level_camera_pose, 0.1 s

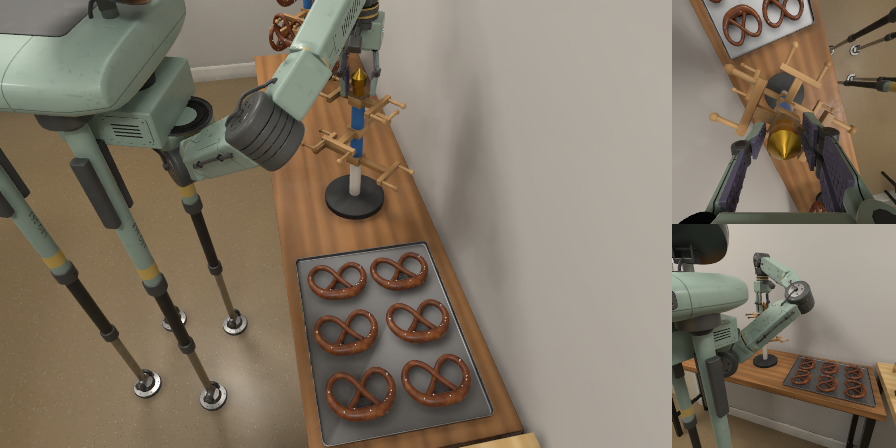R 47 533 871, 0 100 0, -98 0 19, 46. Base. Camera 871, 0 74 67, 100 0 0
R512633468500600500402500519046 B500500500

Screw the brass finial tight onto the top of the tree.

R512633468501600500402501517046
